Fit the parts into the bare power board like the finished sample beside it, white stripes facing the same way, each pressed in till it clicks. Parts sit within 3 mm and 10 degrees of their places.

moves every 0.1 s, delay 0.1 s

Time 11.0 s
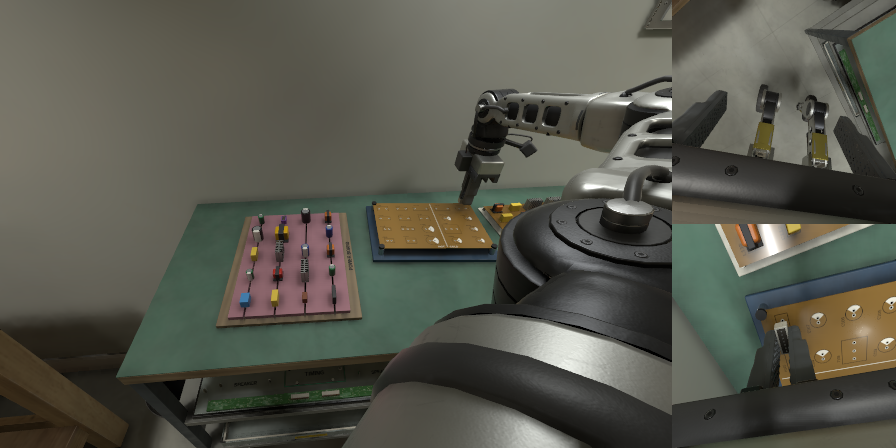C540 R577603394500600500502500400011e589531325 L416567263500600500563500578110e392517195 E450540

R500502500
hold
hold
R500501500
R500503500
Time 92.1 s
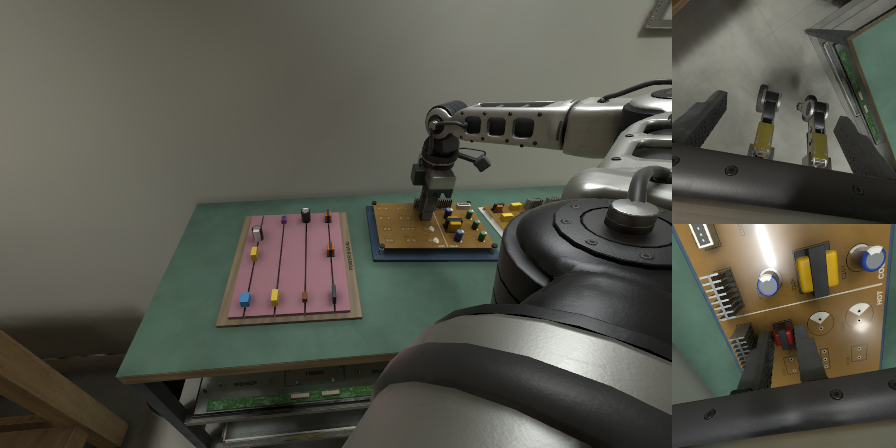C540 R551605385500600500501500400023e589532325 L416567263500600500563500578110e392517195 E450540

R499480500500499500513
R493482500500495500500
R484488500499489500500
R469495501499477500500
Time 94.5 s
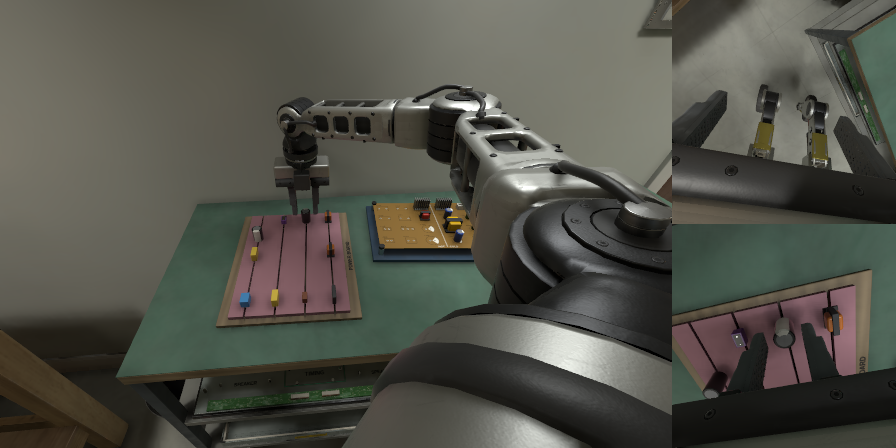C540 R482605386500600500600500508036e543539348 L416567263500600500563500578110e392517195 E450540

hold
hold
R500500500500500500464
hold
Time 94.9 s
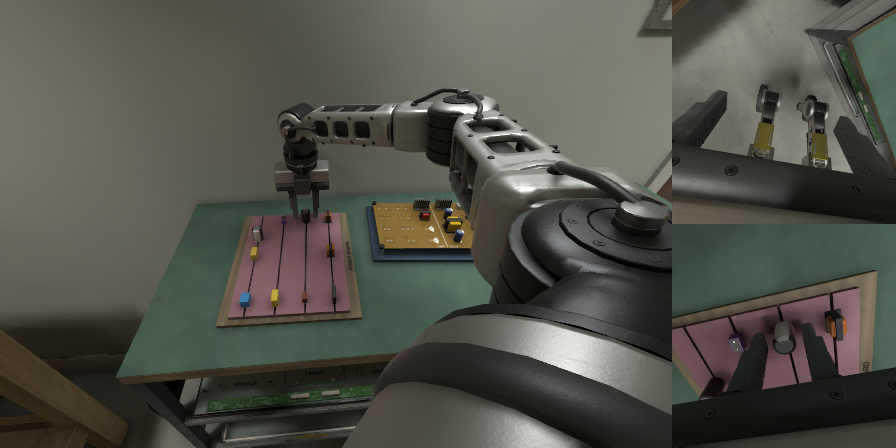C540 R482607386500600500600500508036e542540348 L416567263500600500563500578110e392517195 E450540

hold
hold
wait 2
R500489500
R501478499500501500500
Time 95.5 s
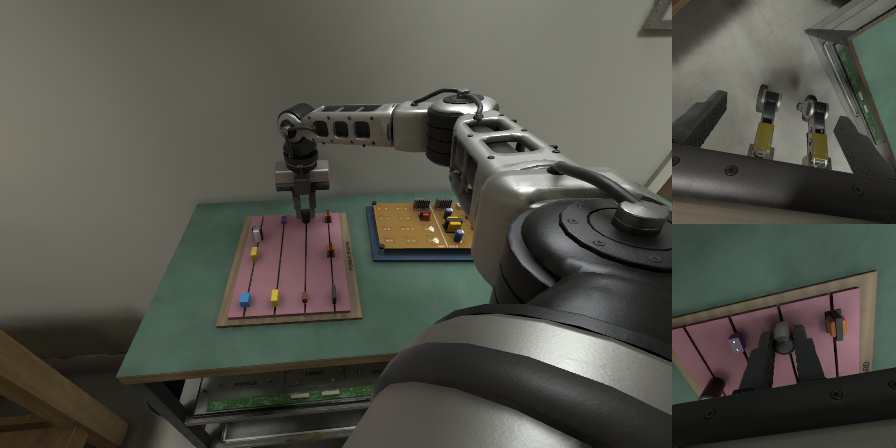C540 R482607386500600500600500508020e542540348 L416567263500600500563500578110e392517195 E450540

R507474498500505500500
R516475498500511500500
R530480496500522500500
R542487493500531500500
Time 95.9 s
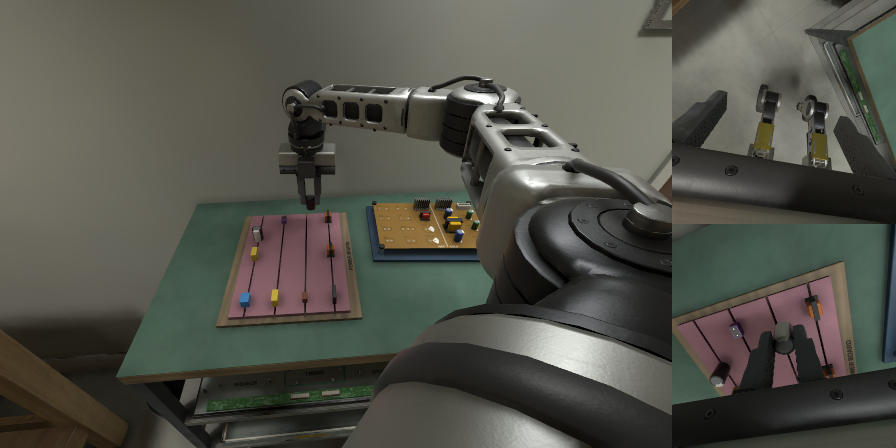C540 R487595385499600500600501495020e547537347 L416567263500600500563500578110e392517195 E450540

R553494491499536500500
R558498491499537500500
R560500490500538499500
R560500490500538499500
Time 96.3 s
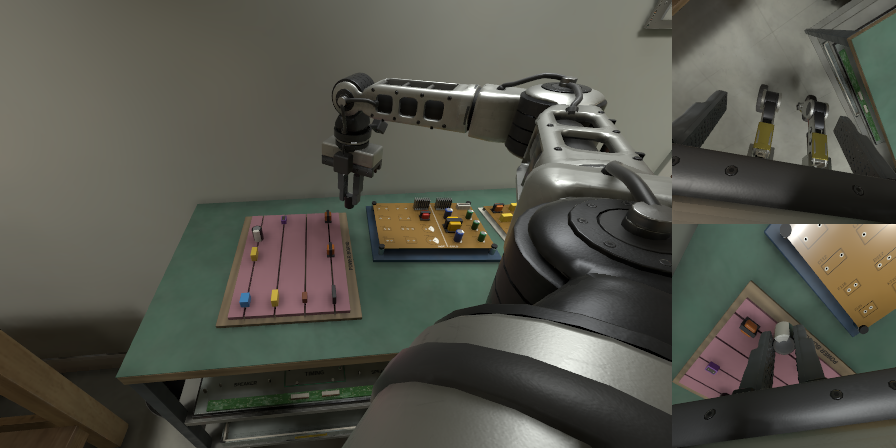C540 R511593382500600500583501444020e567535341 L416567263500600500563500578110e392517195 E450540

R560500490499538500500
R559500490499538500500
R554501491500537500500e532498470
R547502492500535500500e526500473
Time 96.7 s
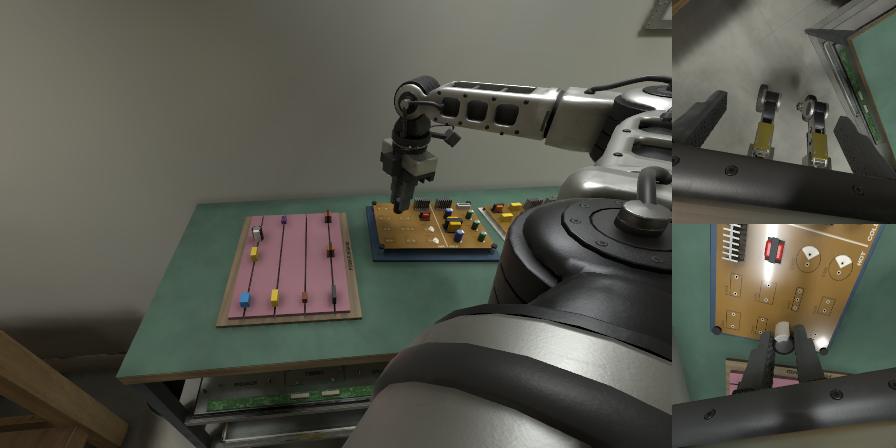C540 R537593377500600500539500408020e586532328 L416567263500600500563500578110e392517195 E450540

R535508494500528500500e517501481
R524516497500519499500
R514519498500510499500
R506516499
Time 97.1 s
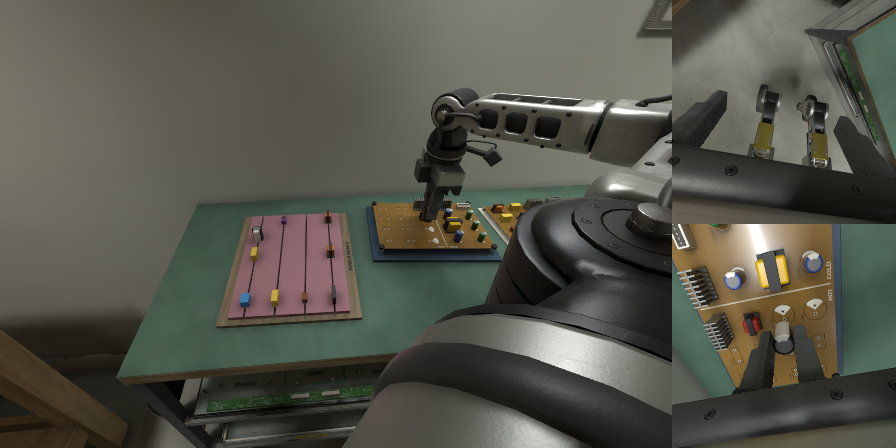C540 R551598375500600500502500400020e594533319 L416567263500600500563500578110e392517195 E450540

R502509500
R500503500
hold
hold
R500501500
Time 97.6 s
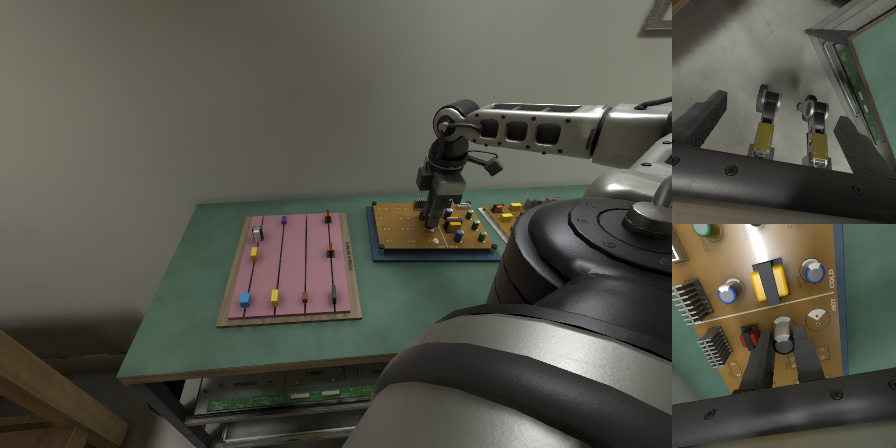C540 R552602375500600500501500400020e594532319 L416567263500600500563500578110e392517195 E450540

R500502500
R500504500
R500504500
R500503500
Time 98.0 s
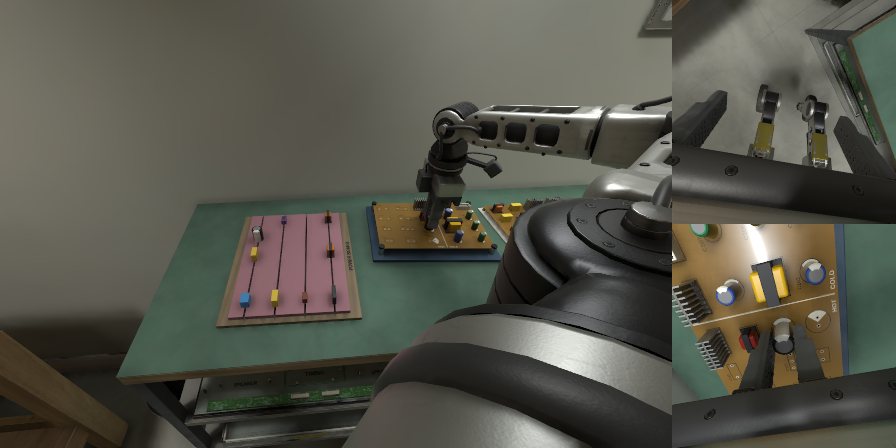C540 R552603375500600500502500400020e594532319 L416567263500600500563500578110e392517195 E450540

R500501500
hold
hold
R500509500
R500517500
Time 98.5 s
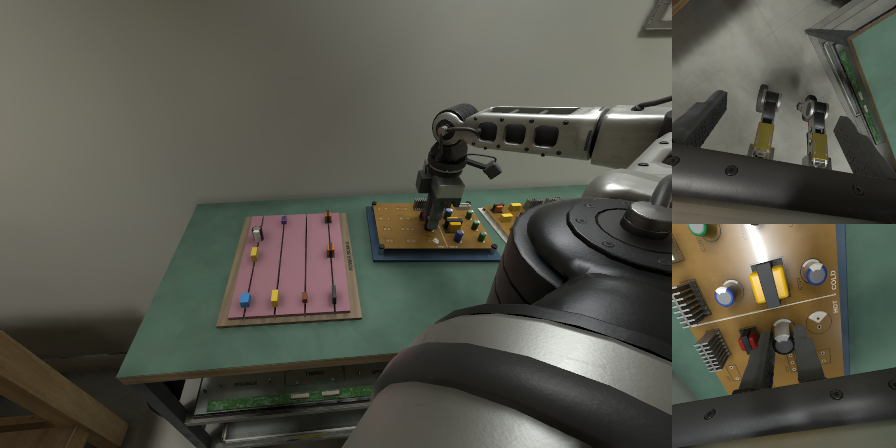C540 R552603375500600500501500400020e594532319 L416567263500600500563500578110e392517195 E450540

R500519500
R500517500
R500508500
R500499500
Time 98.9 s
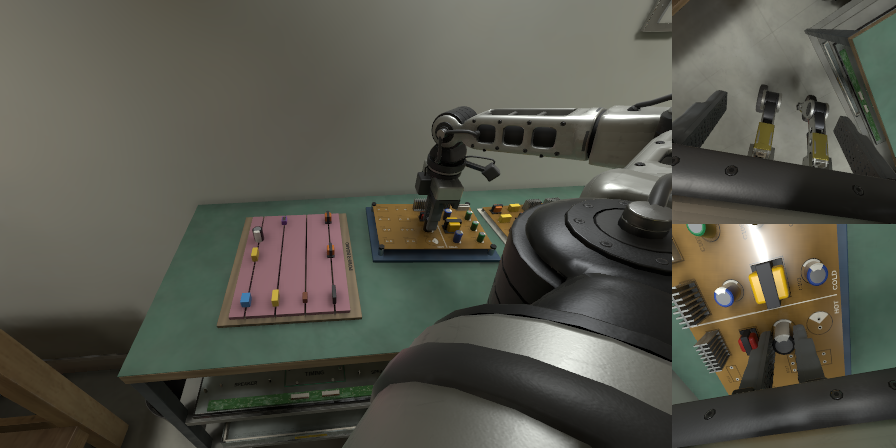C540 R552604376500600501501501400020e594532320 L416568263500600500563500578110e392517196 E450540

R500497500
hold
hold
hold
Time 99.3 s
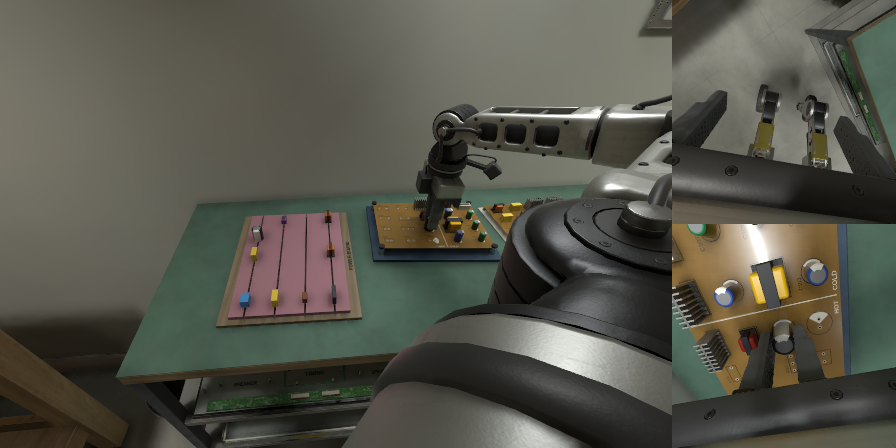C540 R552603375500600500501500400020e594532319 L416567263500600500563500578110e392517195 E450540

R500497500499500500510
R500497500499500500507
R500497499
R500490499
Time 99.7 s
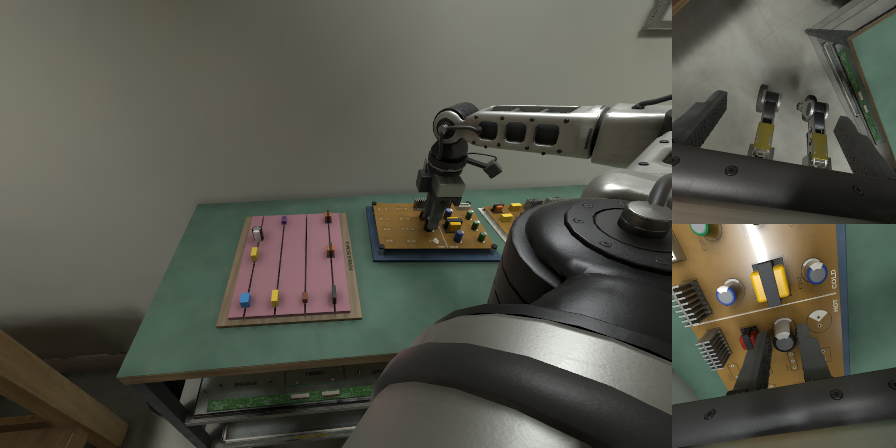C540 R552603375500600500501500400027e594532319 L416567263500600500563500578110e392517195 E450540

R499481499500501500509
R493486499500503500500
R484496500500507500500
R469501499500515500500
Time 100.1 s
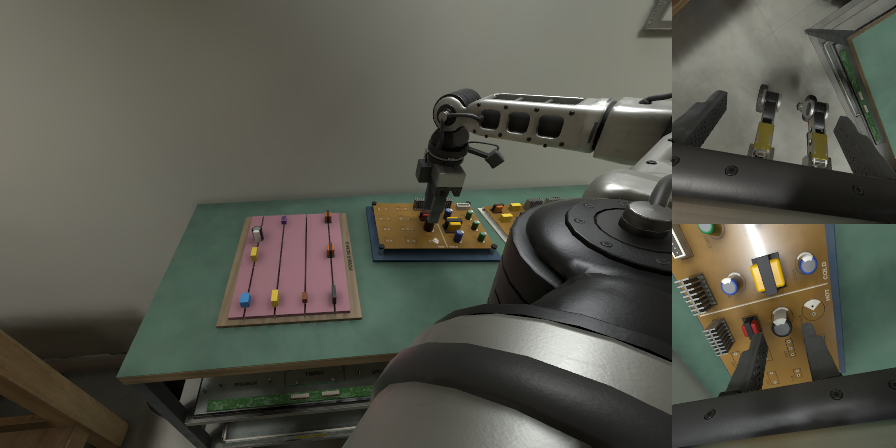C540 R549597375500600500498500400036e594532319 L416567263500600500563500578110e392517195 E450540

R457501498500522500500
R447500497500526500500
R442500497500527500500
R440502497500527500500
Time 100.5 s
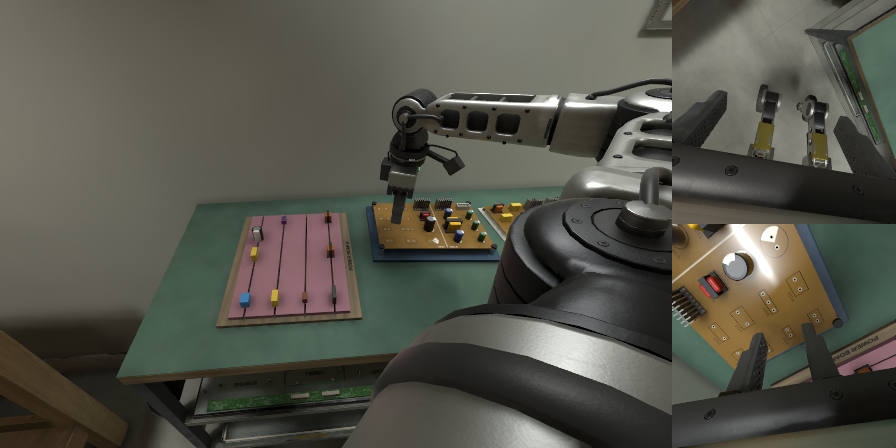C540 R530597374500600500465500406036e587533327 L416567263500600500563500578110e392517195 E450540

R439503498500527500500
R439503498500527500500
R439503497500527500500e455503525
R440503497500527500500e451502521
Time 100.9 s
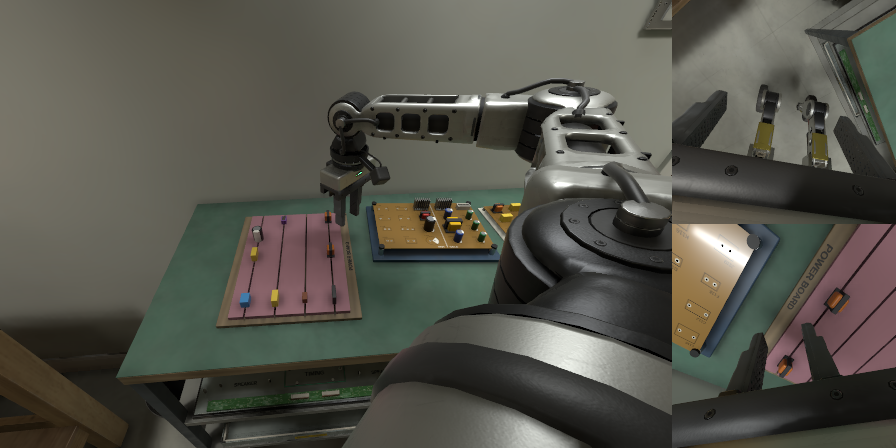C540 R503599373500600500431500428036e570535340 L416567263500600500563500578110e392517195 E450540

R439502497501527500500e450501517
R439504497500527500500
R440503498500527501500
R447504497500525501500
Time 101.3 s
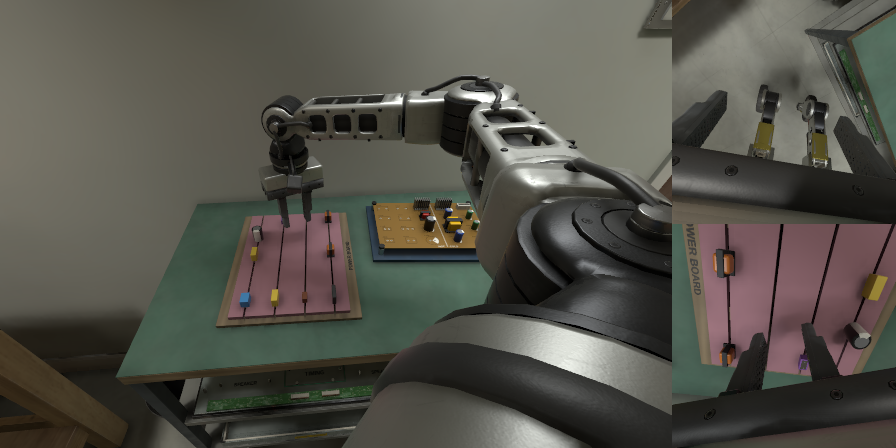C540 R476600371501600499408500461036e547536347 L416567263500600500563500578110e392517195 E450540

R456503497501522500500
R468503499501517500500
R480503500500511501500
R491502500500505501500
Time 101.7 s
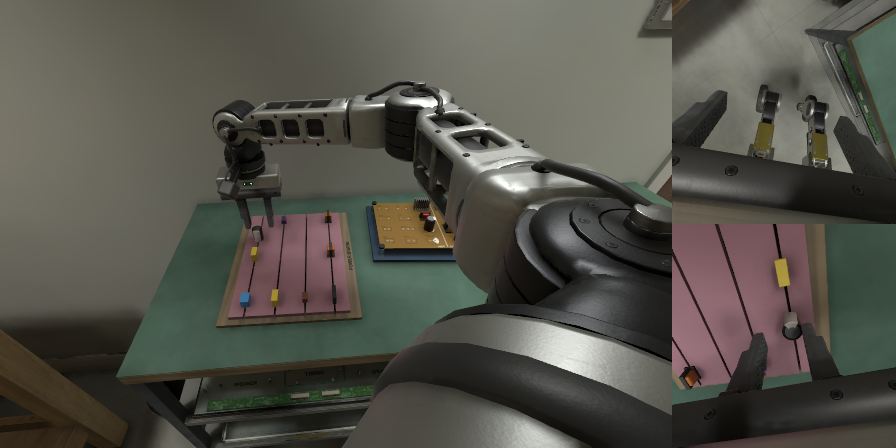C540 R459601370500600500401500490036e528538348 L416567263500600500563500578110e392517195 E450540

hold
hold
hold
hold
R500507500
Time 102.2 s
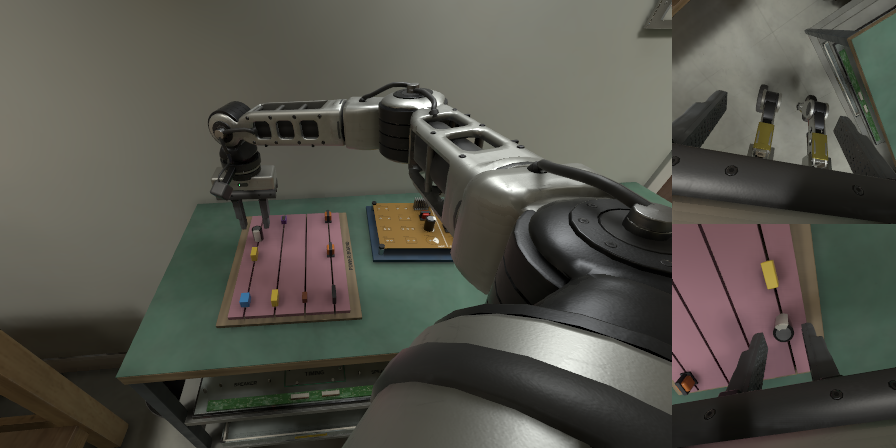C540 R457601370500600500400500492036e526538348 L416567263500600500563500578110e392517195 E450540

R500513500
R500514500
R500510500
hold
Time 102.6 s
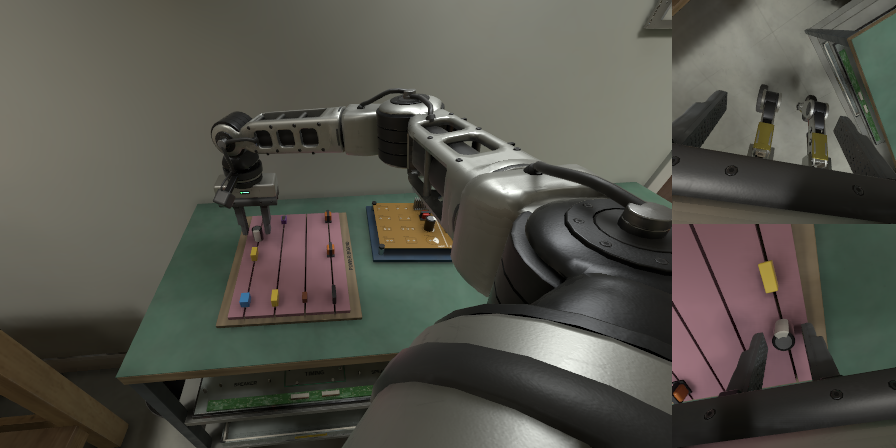C540 R457606370500600500400500492036e525540347 L416567263500600500563500578110e392517195 E450540

hold
R500500500500500500464
hold
hold
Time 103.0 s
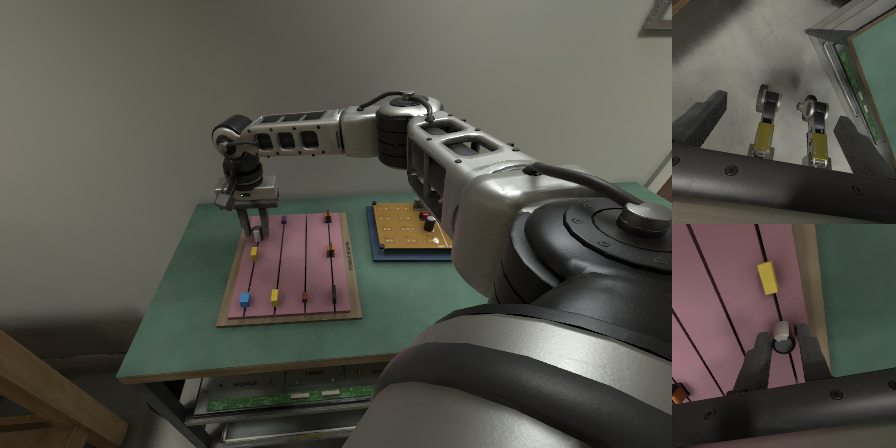C540 R457607370500600500400500492021e525541347 L416567263500600500563500578110e392517195 E450540

hold
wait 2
R500489500
R501478500
R507473499500497500500
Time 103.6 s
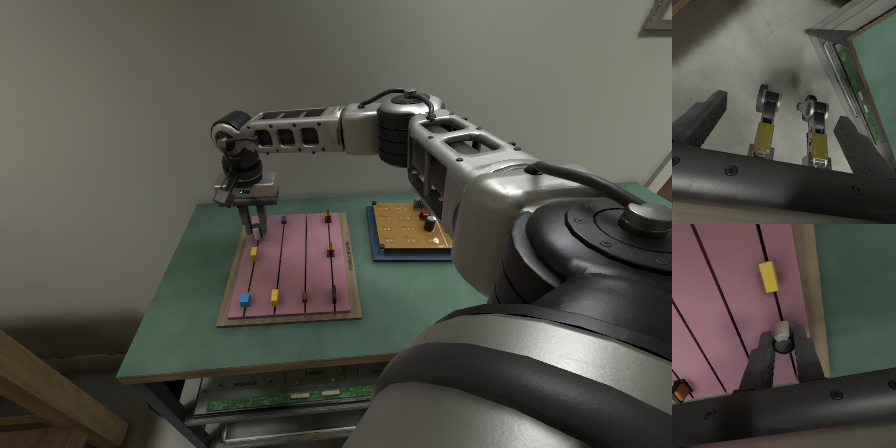C540 R457604370500600500400500492020e525540347 L416567263500600500563500578110e392517195 E450540

R516475499500492500500
R529481499500485500500
R541487498500479500500
R552494497500476500500
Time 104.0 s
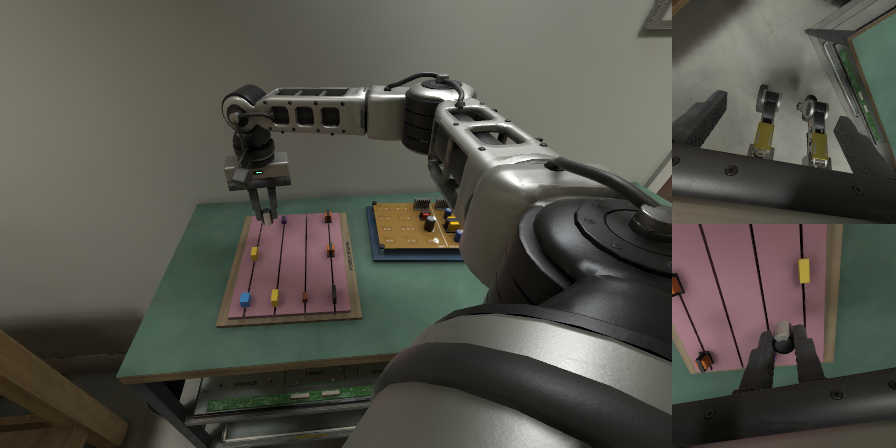C540 R467594369500600500403500476020e534536348 L416567263500600500563500578110e392517195 E450540

R557498497500474499500
R559500497499474499500
R559500497499474500500
R559500497500474500500
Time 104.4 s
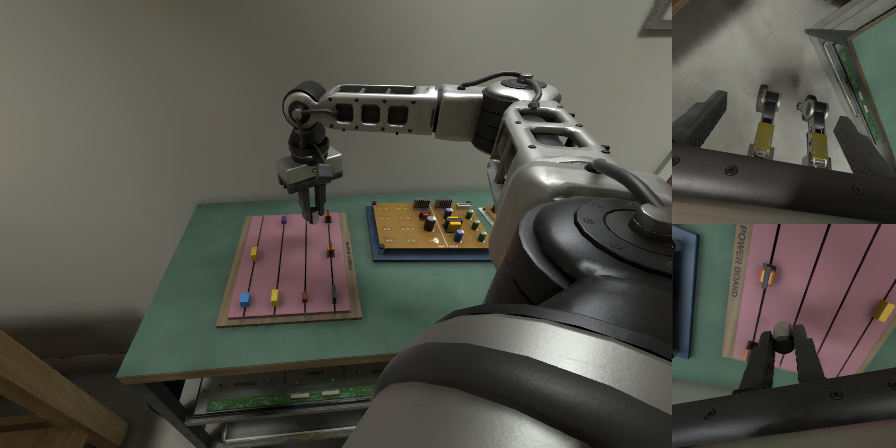C540 R492593368500600500420500441020e557535345 L416567263500600500563500578110e392517195 E450540

R559500497500474499500
R559500497500475499500
R559500497499475500500
R559500496499474500500
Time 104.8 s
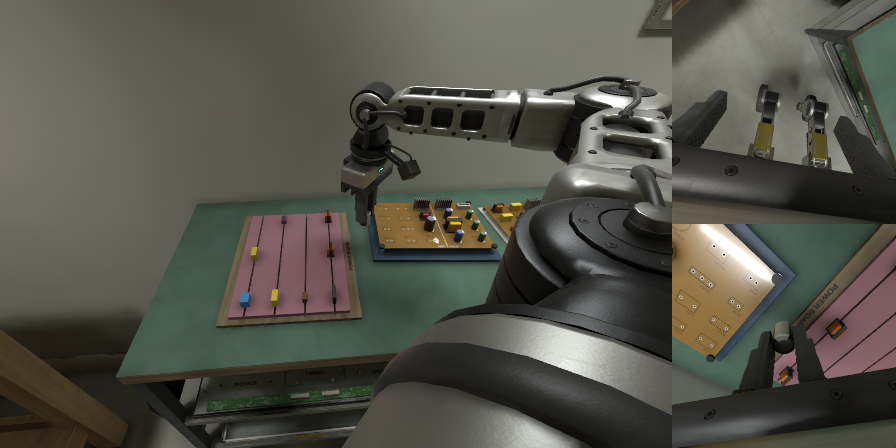C540 R518593367500600500448500415020e579534334 L416567263500600500563500578110e392517195 E450540

R558501497500474499500e535499465
R553500497500474500500e529501467
R546501498500475500500e522501471
R535509498500481499500e515500479
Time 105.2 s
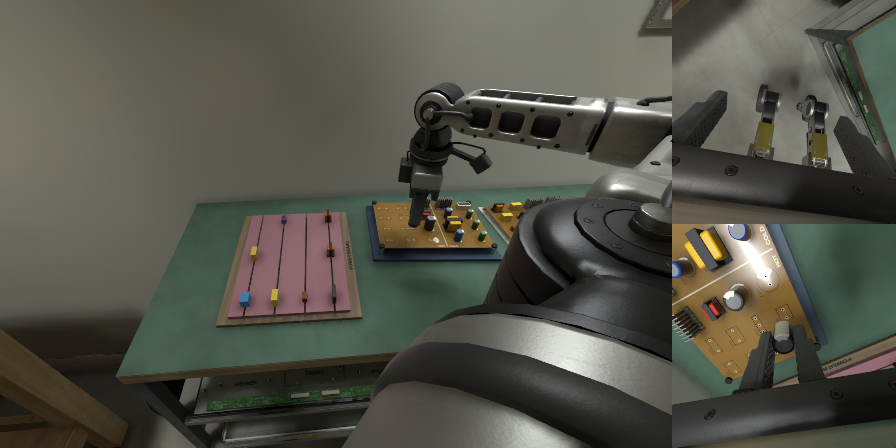C540 R542593366499600500484500401020e594533319 L416567263500600500563500578110e392517195 E450540

R524517499500487499500
R513518500500493500500
R506515500500497500500
R501509500
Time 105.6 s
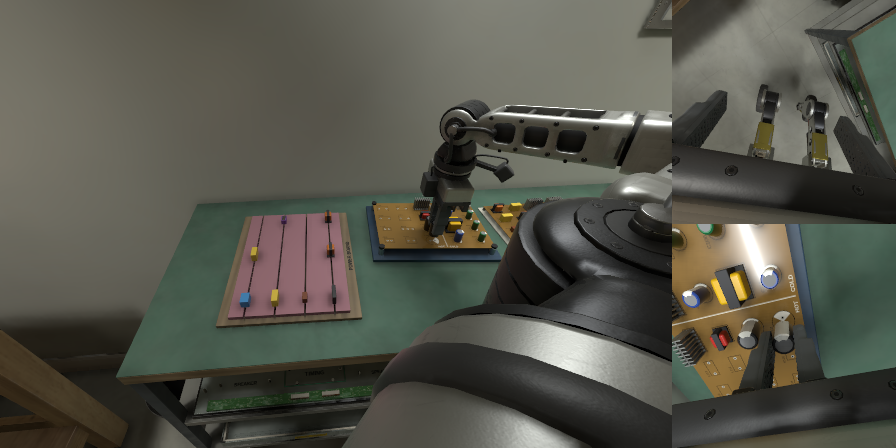C540 R551600366500600500501500400020e599533312 L416567263500600500563500578110e392517195 E450540

hold
R500500500
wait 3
R500502500
R500503500
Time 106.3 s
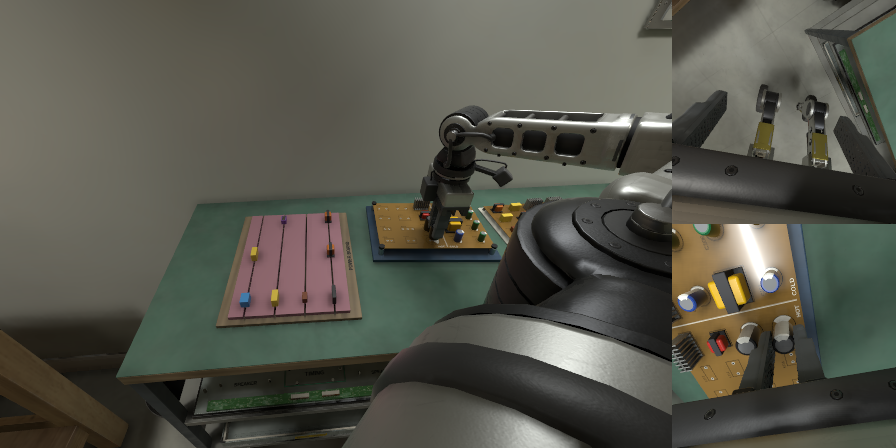C540 R552601366500600500502500400020e598533312 L416567263500600500563500578110e392517195 E450540

R500504500
R500504500
hold
R500501500
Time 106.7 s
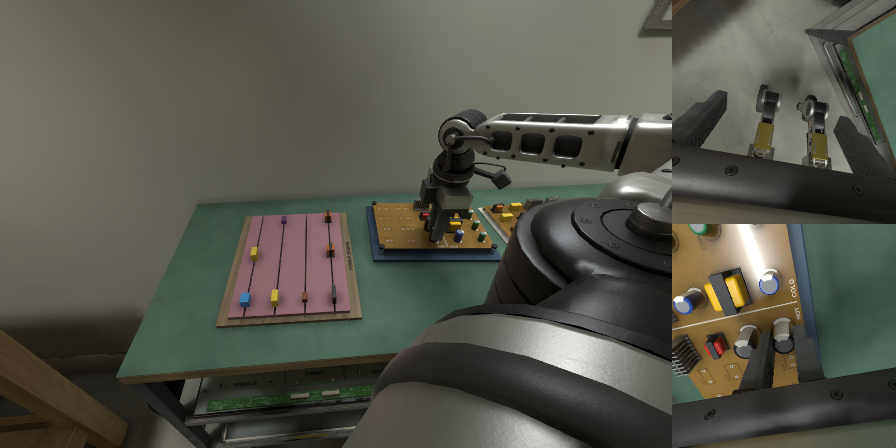C540 R552603366500600500502500400020e598532313 L416567263500600500563500578110e392517195 E450540

hold
hold
R500509500
R500517500
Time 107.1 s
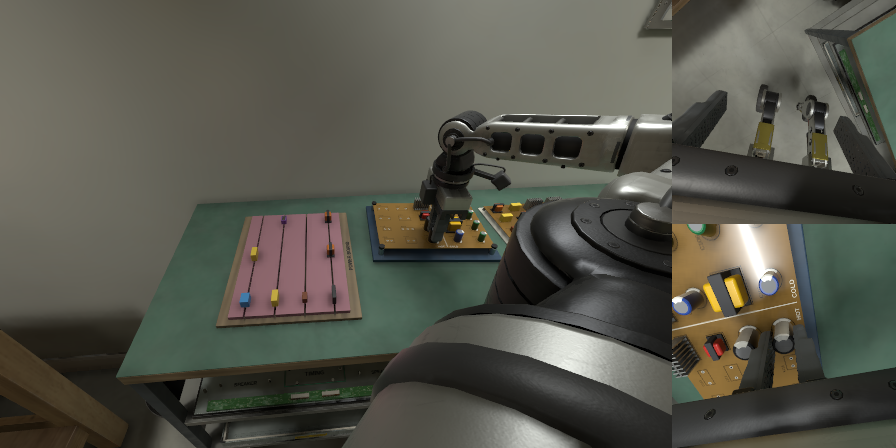C540 R552603366500600500502500400020e598532313 L416567263500600500563500578110e392517195 E450540

R500518500
R500517500
R500508499
R500499499
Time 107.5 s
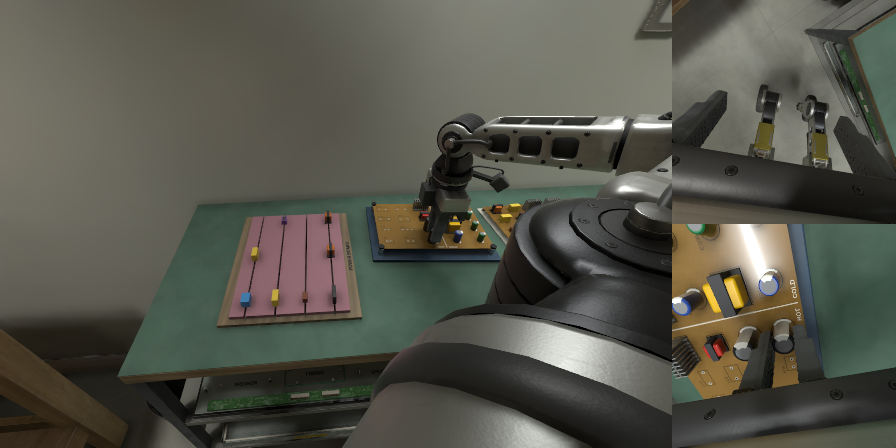C540 R552604367500600501501501400020e598532314 L416567263500600500563500578110e392517196 E450540

R500497499
hold
hold
hold
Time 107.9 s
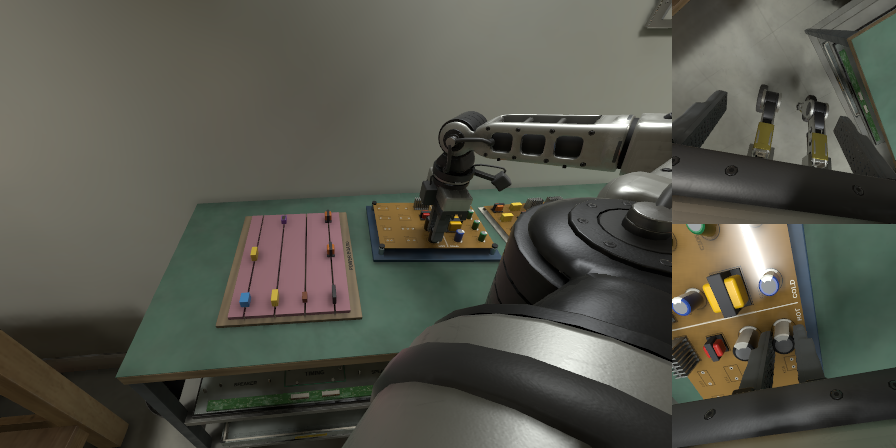C540 R552603366500600501501501400020e598532312 L416567263500600500563500578110e392517195 E450540

R500497500499500500510
R500497500499500500507
hold
hold
R500499499
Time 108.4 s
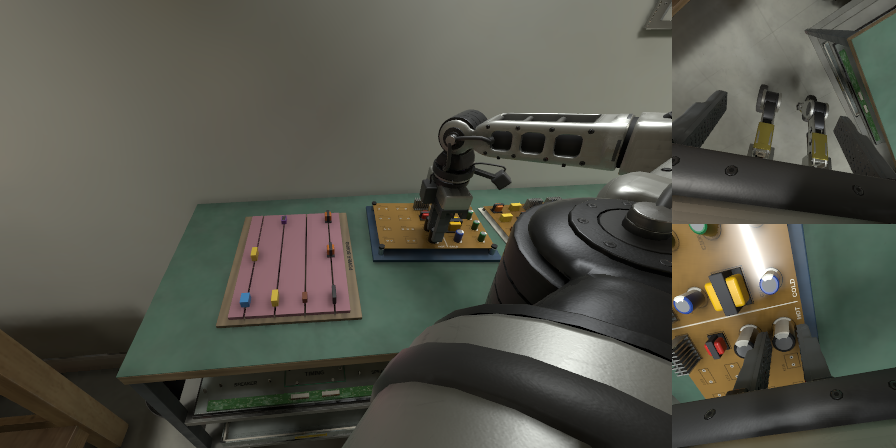C540 R552603366500600500502500400027e598532313 L416567263500600500563500578110e392517195 E450540

R500489499
R499481500e502502497
R493486500500497500497e500504501
R484496499500492500500
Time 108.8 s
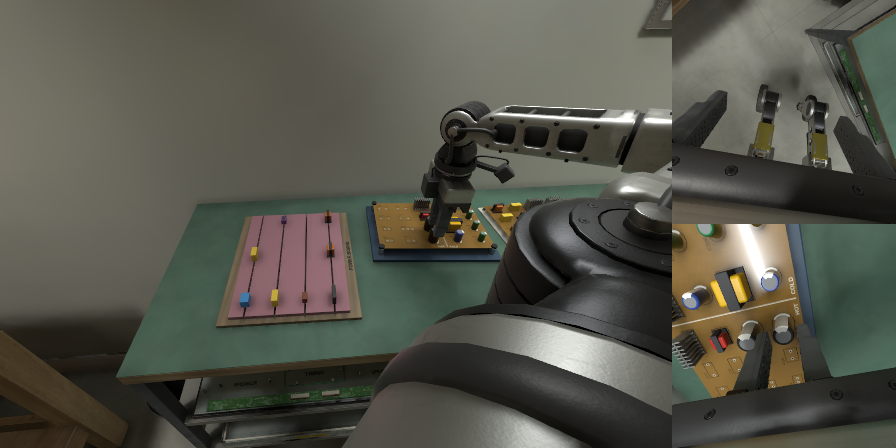C540 R552598366500600500501500400027e599532312 L416567263500600500563500578110e392517195 E450540

R470501497500483500500
R458501496500476500500
R448500495500472500500
R442500494500471500500
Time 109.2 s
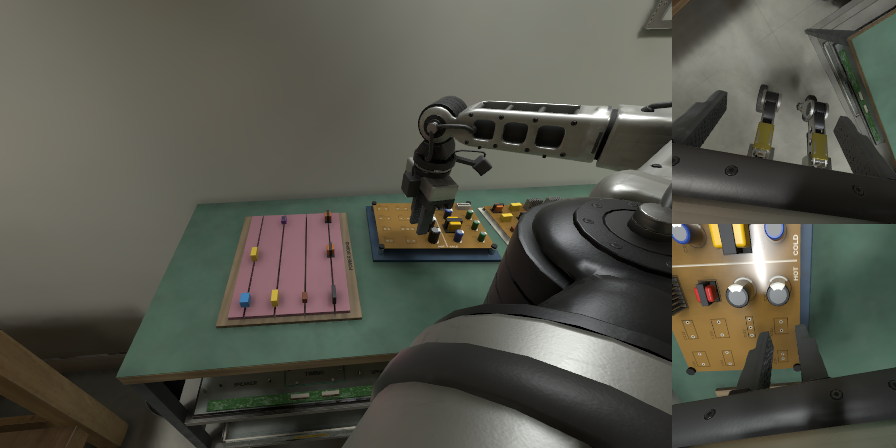C540 R539597364500600500525500403024e594533319 L416567263500600500563500578110e392517195 E450540

R440501494500471500500
R440503494500471500500
R440503495500471500500
R440503495500472501500
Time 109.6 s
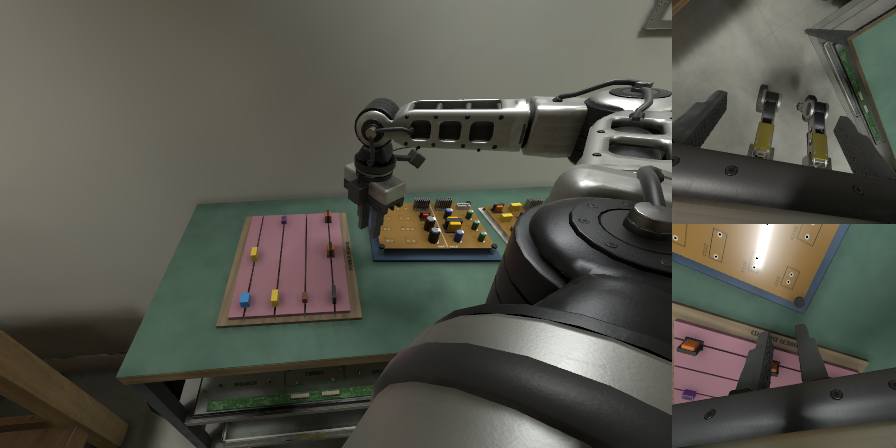C540 R513598362500600500564500423024e579534334 L416567263500600500563500578110e392517195 E450540

R440503494500472501500e451501526
R440503494500471500500
R440503495500471500500
R441504494500472501500
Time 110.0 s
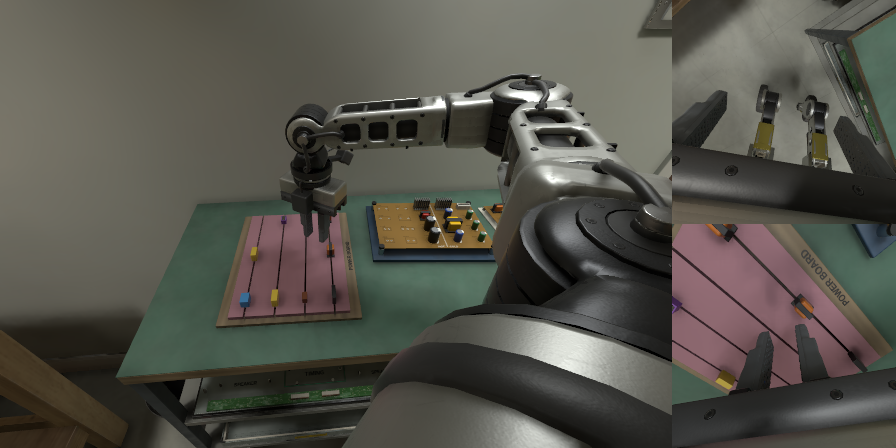C540 R487599359501600500591499458024e557535345 L416567263500600500563500578110e392517195 E450540

R447503495500473501500
R456503495500476501500
R469503497500482501500
R480503498501489501500
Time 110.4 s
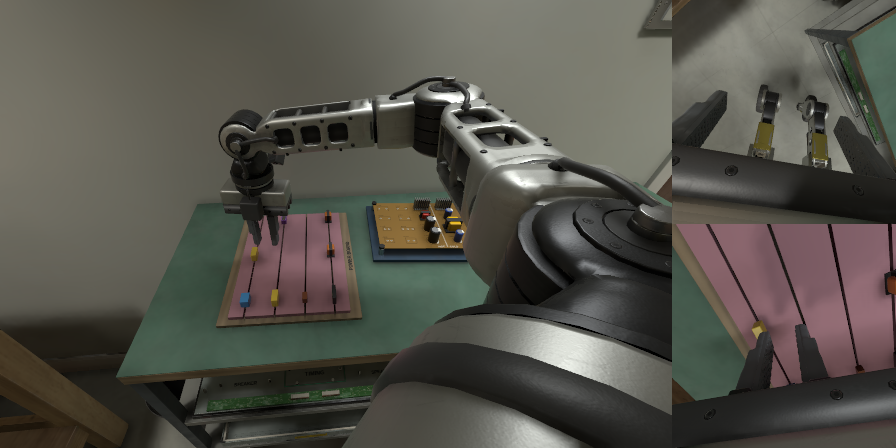C540 R464601356500600499600500497024e535537348 L416567263500600500563500578110e392517195 E450540

R491502499501495500500
R498500500
hold
hold
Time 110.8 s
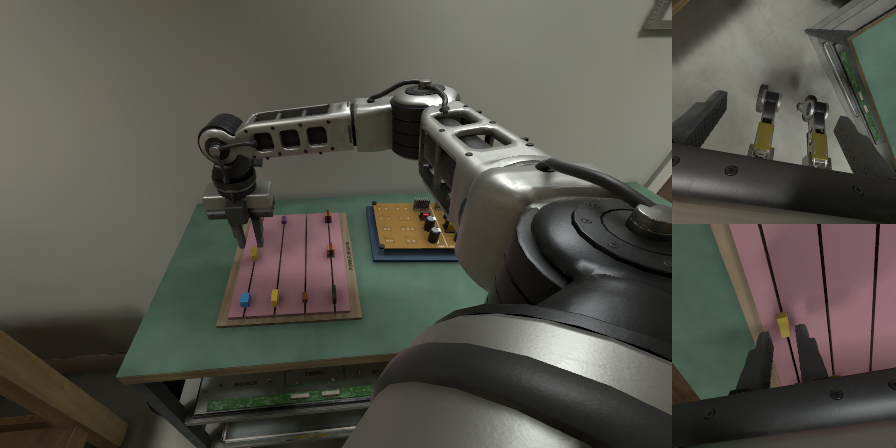C540 R458601356500600500600500508024e530537348 L416567263500600500563500578110e392517195 E450540

R500500500
hold
R500506500
R500517500
R500521500
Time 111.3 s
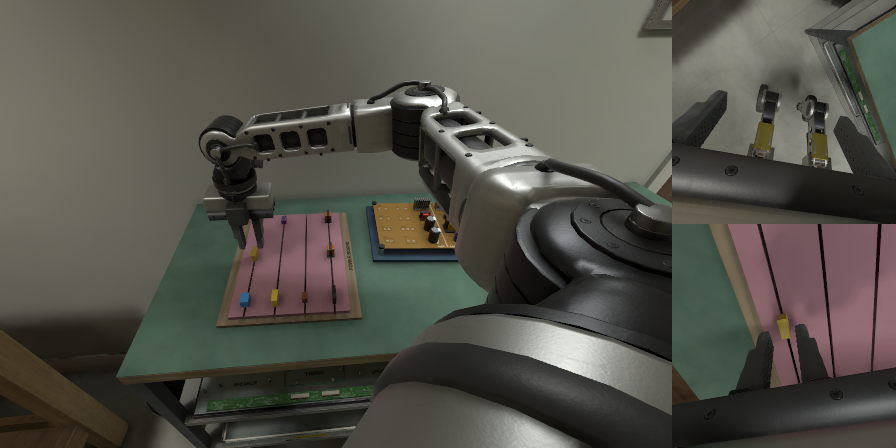C540 R458603356500600500600500508024e530538348 L416567263500600500563500578110e392517195 E450540

R500516500
R500508500
R500503500
hold
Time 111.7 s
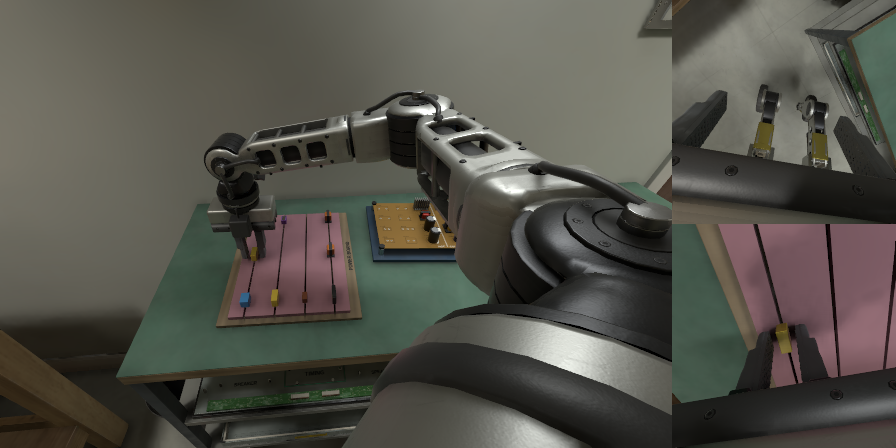C540 R458609356500600500600500508024e529540348 L416567263500600500563500578110e392517195 E450540

R500500500500500500476
hold
hold
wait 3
R500489500
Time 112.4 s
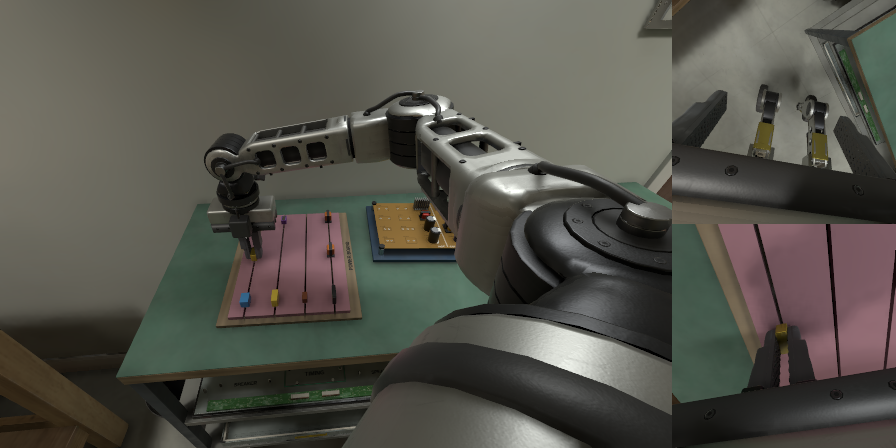C540 R458609356500600500600500508010e529540348 L416567263500600500563500578110e392517195 E450540

R502478501
R507473503500504500500
R515475507500509500500
R529481514500519500500
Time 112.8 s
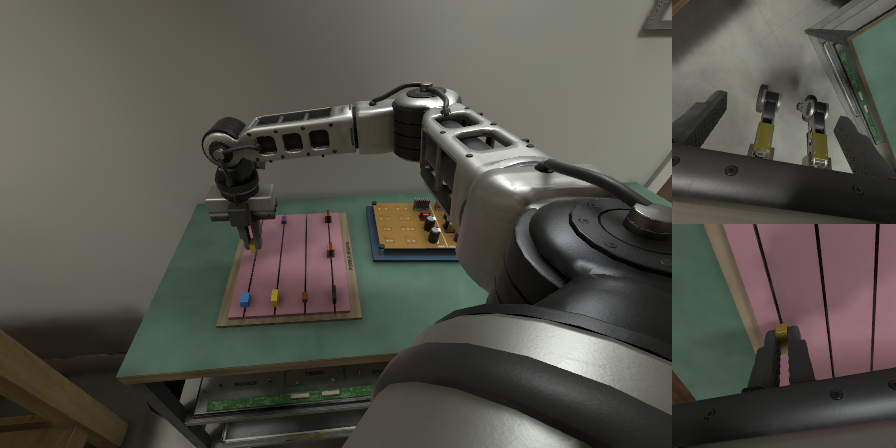C540 R460602356500600500600500506010e531537348 L416567263500600500563500578110e392517195 E450540

R542488519499527500500
R552494523499531500500
R557498526500532500500
R560500527500532500500
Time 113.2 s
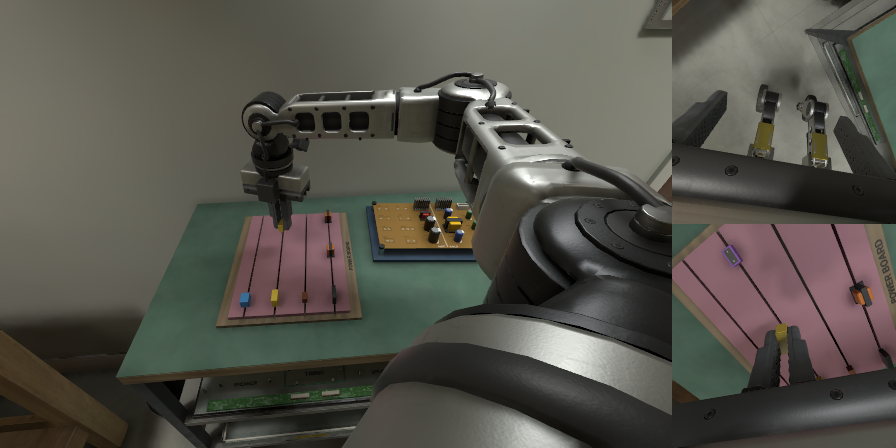C540 R477596364500600500595500469010e547535347 L416567263500600500563500578110e392517195 E450540

R560501527500532500500
R559501527500532499500
R559500528500532499500
R559500528500532500500
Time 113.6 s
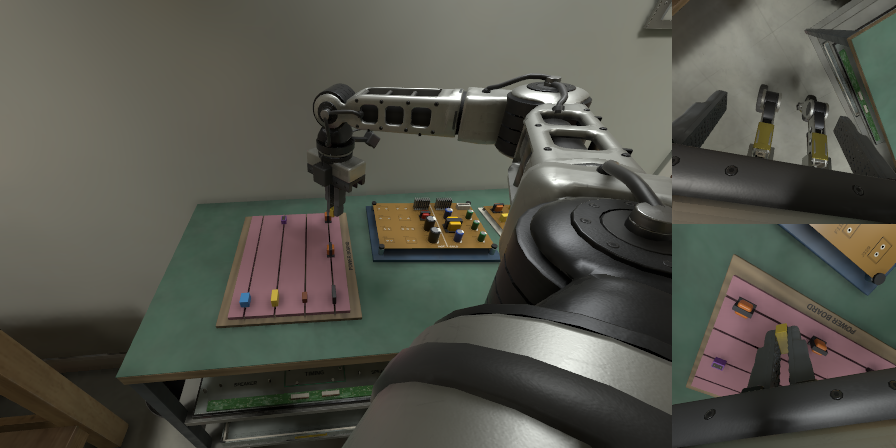C540 R503596377500600500569500428010e566535342 L416567263500600500563500578110e392517195 E450540

R558500527500531500500
R553500524500531499500
R546501521500530499500
R535509516501523499500
